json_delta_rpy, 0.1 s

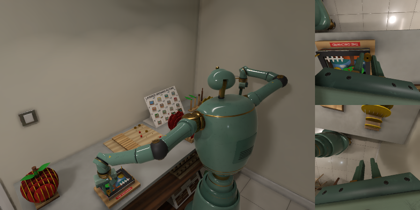R 315 -512 289, 0 0 -100, 61 -79 0, 18. L 116 767 90, -1 0 -100, 2 100 0, 22. Base. Camera -654 886 952, 78 -45 -44, -51 -86 -2

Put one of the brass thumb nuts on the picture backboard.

{"left": {"position": {"x": 0.1, "y": 0.1, "z": -4.7}, "grip": 0.00}}
